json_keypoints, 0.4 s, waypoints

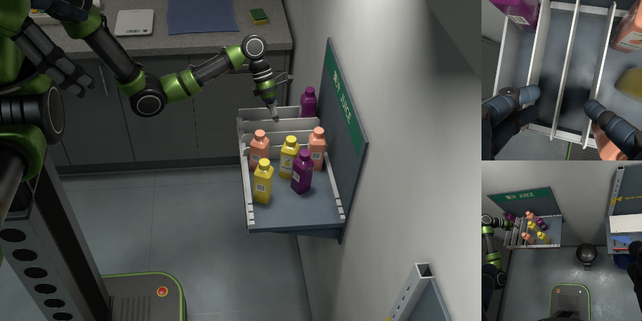R 218 -250 1704, 63 20 -75, 11 -98 -17, 126, tips 0 -75 146, 12 74 147, -12 74 147. L 605 287 1091, 26 17 -95, 9 -98 -15, 44, tips 0 31 145, 12 -30 146, -12 -30 146. Base. Camera 400 -858 2090, 6 68 -73, 100 -9 0
{"right": {"points": [142.6, -274.6, 1793.6, 210.0, -178.7, 1716.2, 226.6, -321.7, 1691.3], "thumb": [0.0, -74.8, 145.6], "index": [11.5, 73.6, 146.7], "middle": [-11.5, 73.6, 146.7]}, "left": {"points": [573.4, 266.7, 1205.4, 608.0, 255.8, 1086.7, 602.3, 318.3, 1096.3], "thumb": [0.0, 31.0, 145.5], "index": [11.5, -29.6, 146.3], "middle": [-11.5, -29.7, 146.5]}, "base": [0.0, 0.0, 0.000]}

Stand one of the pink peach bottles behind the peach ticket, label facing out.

{"right": {"points": [142.4, -274.2, 1793.6, 209.9, -178.2, 1716.2, 226.5, -321.2, 1691.4]}, "left": {"points": [509.3, 200.5, 1229.9, 554.3, 173.2, 1117.4, 553.1, 236.8, 1119.5], "thumb": [0.0, 31.1, 145.4], "index": [11.5, -29.7, 146.2], "middle": [-11.5, -29.8, 146.4]}}
